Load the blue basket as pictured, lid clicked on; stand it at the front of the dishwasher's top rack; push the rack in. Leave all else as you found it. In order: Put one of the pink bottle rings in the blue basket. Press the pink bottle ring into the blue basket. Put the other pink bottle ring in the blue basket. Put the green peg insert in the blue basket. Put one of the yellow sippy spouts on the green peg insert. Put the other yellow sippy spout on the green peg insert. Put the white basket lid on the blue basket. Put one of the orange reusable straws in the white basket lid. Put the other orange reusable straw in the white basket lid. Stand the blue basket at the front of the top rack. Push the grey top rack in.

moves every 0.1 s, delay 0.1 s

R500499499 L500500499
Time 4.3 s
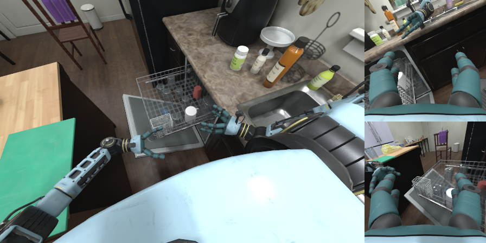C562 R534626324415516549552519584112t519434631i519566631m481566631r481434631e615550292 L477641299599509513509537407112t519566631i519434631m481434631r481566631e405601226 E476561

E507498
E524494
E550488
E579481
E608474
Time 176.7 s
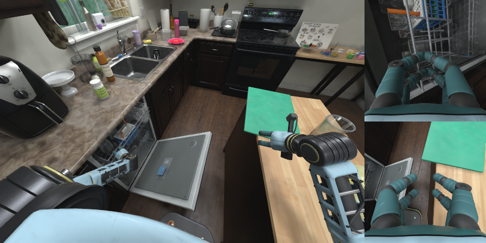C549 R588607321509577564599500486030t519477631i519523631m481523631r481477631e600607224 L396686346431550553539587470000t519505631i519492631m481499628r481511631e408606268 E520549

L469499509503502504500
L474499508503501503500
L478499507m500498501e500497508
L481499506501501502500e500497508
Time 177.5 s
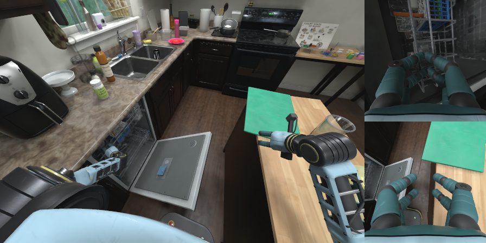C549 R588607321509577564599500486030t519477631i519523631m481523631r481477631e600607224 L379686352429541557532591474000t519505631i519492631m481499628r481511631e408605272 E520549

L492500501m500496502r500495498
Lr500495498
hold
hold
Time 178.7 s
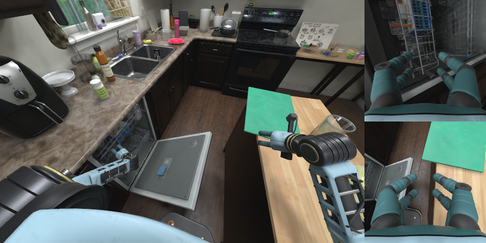C549 R588607321509577564599500486030t519477631i519523631m481523631r481477631e600607225 L402685344432553551542585468050t519534631i519467631m481466631r481535632e407606267 E520549

L551474482495498493500t500499500m500501500r500499500
L541477485496498495500
L527484490497499497500
L516490493498499498500m500501500r500499500
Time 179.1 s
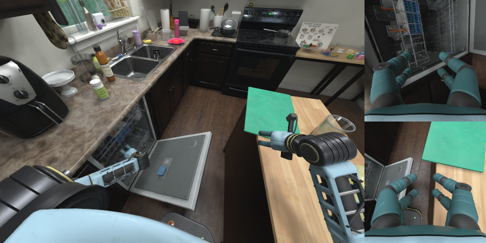C549 R588607321509577564599500486030t519477631i519523631m481523631r481477631e600607225 L420677338436561546550579464051t519534631i519466631m481465631r481535631e408607265 E520549

L508495496i500501500
Lm500501500r500499500
Lm500501500
hold
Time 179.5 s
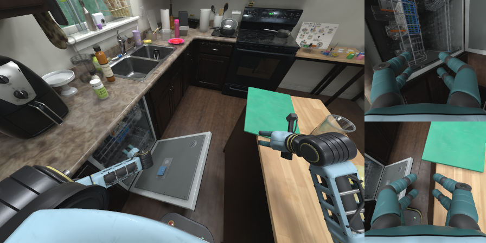C549 R588607321509577564599500486030t519477631i519523631m481523631r481477631e600607224 L424674337437563545552577463051t519533631i519466631m481466631r481534631e408607264 E520549

hold
hold
hold
hold
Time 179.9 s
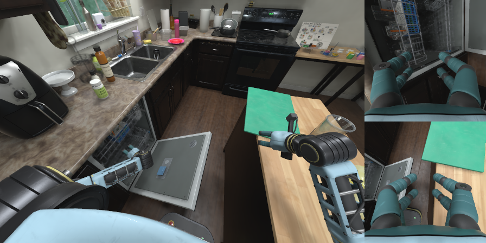C549 R588607321509577564599500486030t519477631i519523631m481523631r481477631e600607224 L424674337437563545552577463050t519533631i519467631m481466631r481534631e408607264 E520549

hold
hold
hold
hold
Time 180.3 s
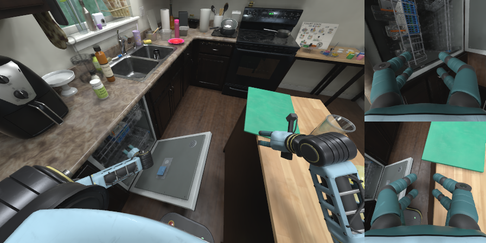C549 R588607321509577564599500486030t519477631i519523631m481523631r481477631e600607224 L424674337437563545552577463050t519533631i519467631m481466631r481534631e408607264 E520549

done
